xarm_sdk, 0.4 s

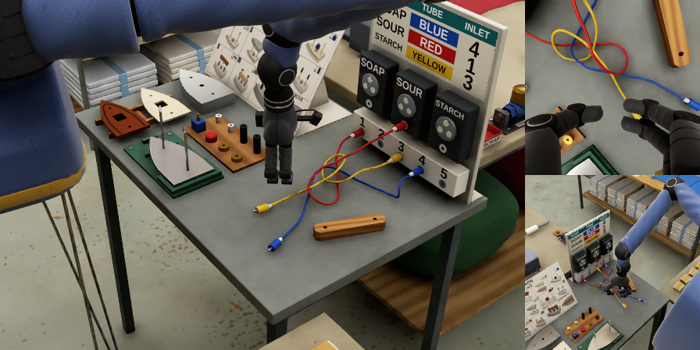R 614 13 901, 11 9 -99, -57 -81 -14, 27, tips 0 -26 159, 15 25 160, -15 24 160. Camera -26 -1113 1827, 38 72 -59, 89 -46 0
arm.set_servo_cartesian([614.1, 12.9, 900.9, -172.2, -2.5, -35.5])
arm.set_gripper_position(153)
arm.move_thumb(0.0, -25.6, 158.5)
arm.move_index(15.2, 24.6, 160.1)
arm.move_middle(-15.2, 24.1, 159.9)

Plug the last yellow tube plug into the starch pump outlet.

arm.set_servo_cartesian([573.0, -3.1, 878.3, -180.9, 10.9, -6.7])
arm.move_index(15.2, 25.5, 160.0)
arm.move_middle(-15.2, 23.9, 159.8)
